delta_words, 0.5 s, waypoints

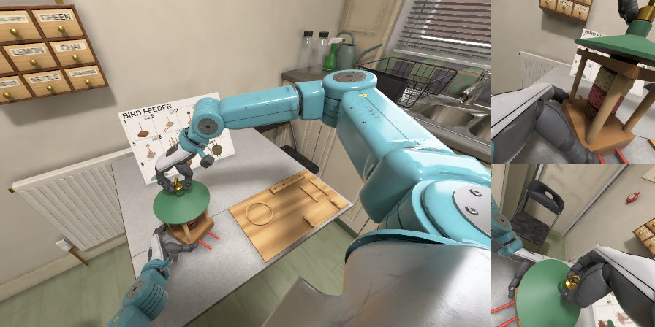R -181 400 373, 1 100 1, -100 1 -2, 22, tips 15 29 124, 22 66 125, 4 66 125. L -208 591 340, 45 54 70, 84 1 -55, 96, tips 15 15 120, 21 -108 123, 5 -106 126. Base. Head -45 41. Camera 1367, 0 65 76, 100 0 0

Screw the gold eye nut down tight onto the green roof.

R away 4 ccw 53 open 1t500500500i500501501m500499500 L down 1 tipright 1 close 4t499495501i497511503m500508501 E500500
